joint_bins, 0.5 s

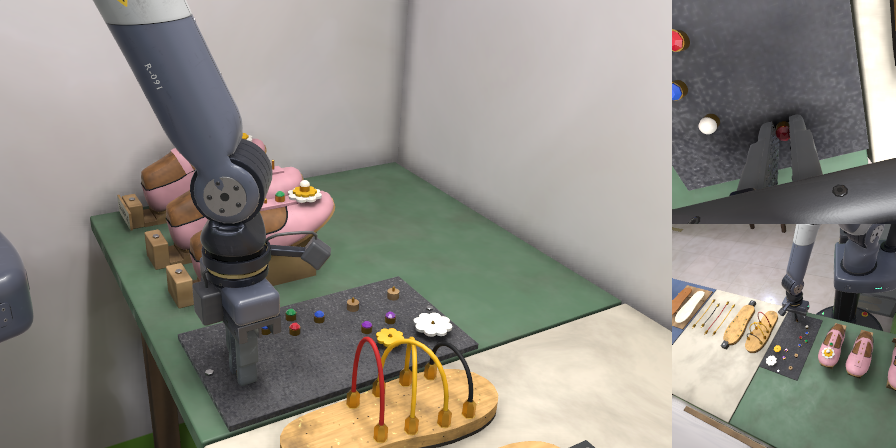R joints 48 49 107 0 23 -32, 307 -272 21, 1 -1 -100, -27 -96 1, 13. Torso joints 549. Camera -65 -781 508, 64 63 -44, 71 -70 2

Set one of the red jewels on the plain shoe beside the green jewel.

120 93 132 128 160 136 0 128
